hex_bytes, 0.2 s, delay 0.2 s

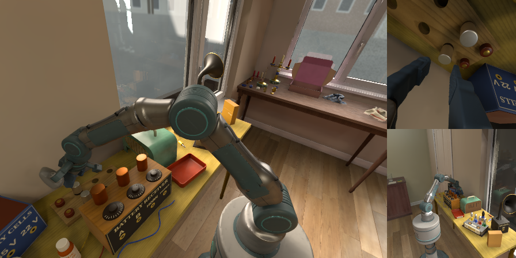R -424 584 431, -44 89 5, -12 0 -99, 43. Base. Camera 1645, 5 56 83, 100 -9 0

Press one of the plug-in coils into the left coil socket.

8047FF7FD80080080086A800800800
